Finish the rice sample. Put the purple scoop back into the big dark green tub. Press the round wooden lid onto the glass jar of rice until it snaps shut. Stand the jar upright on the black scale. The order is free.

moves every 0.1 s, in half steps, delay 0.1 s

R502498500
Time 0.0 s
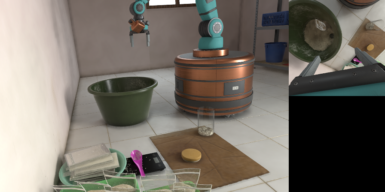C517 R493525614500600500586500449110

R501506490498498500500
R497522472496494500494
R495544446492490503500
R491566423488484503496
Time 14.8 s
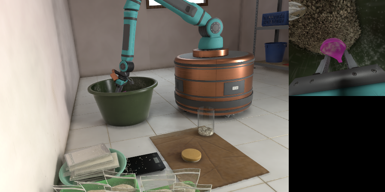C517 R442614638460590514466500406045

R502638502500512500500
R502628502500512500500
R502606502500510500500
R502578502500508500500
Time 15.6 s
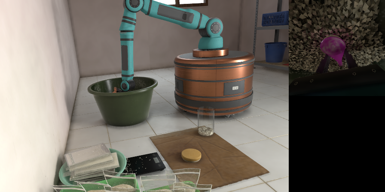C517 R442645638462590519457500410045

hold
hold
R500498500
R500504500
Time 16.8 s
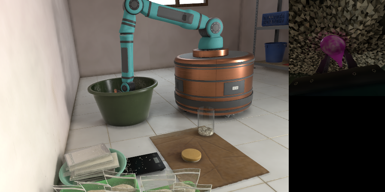C517 R442648638462590519457500410045

R500494500
hold
hold
hold
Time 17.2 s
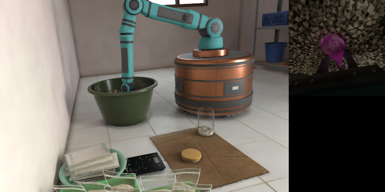C517 R442648638462591518457500410045

hold
hold
R500498502500500500521
hold
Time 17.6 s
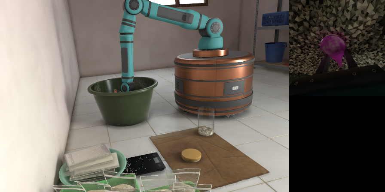C517 R442648638462591518457500410049

hold
R500496500
hold
hold
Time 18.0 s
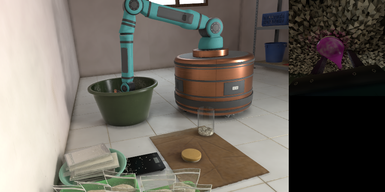C517 R442648638462591518457501410066

hold
hold
hold
hold
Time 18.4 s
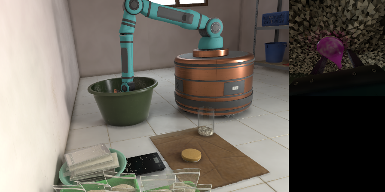C517 R442648638462591518457501410066

R504474496
R507448493498498500500
R513410485498494500500
R516384480500488500500
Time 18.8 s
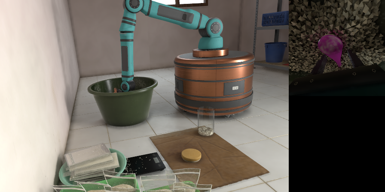C517 R443644638462591518458500409066

R520366476500484500500
R522360474500478502500
R522358474500476502500
R522358474500474502500
